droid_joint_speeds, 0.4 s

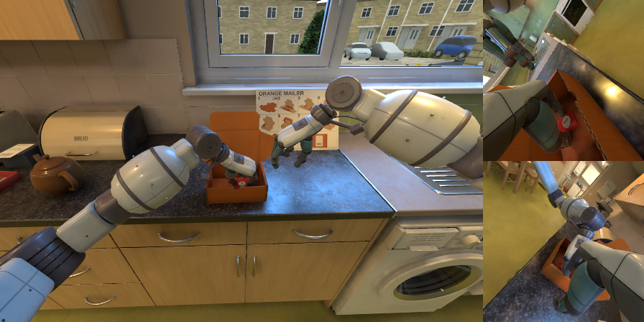R joints 104 49 -65 99 104 -74 -52, 733 -151 139, 18 1 -98, -8 100 0, 31, tips 21 22 153, 22 94 155, 8 54 93. L joints 83 30 -51 101 65 -69 -41, 777 -2 24, 40 2 -92, -5 100 0, 22, tips 21 -29 153, 22 -87 154, 9 -55 79. Torso joints 427. Base. Head 0 34. Camera 227 0 489, 83 0 -56, 0 -100 0

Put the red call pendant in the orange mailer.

[0.00, 0.00, 0.00, 0.00, 0.00, 0.00, 0.00, 0.74, 0.000, 0.000, 0.000, 0.000, 0.000, 0.000, 0.000, 0.000, 0.000, 0.00, 0.00, 0.00, 0.00, 0.00, 0.00, 0.00, 0.73, 0.002, 0.020, 0.003, -0.003, -0.020, 0.001, 0.000, 0.002, 0.014, 0.000, 0.000, 0.000, 0.000, 0.00, 0.00]
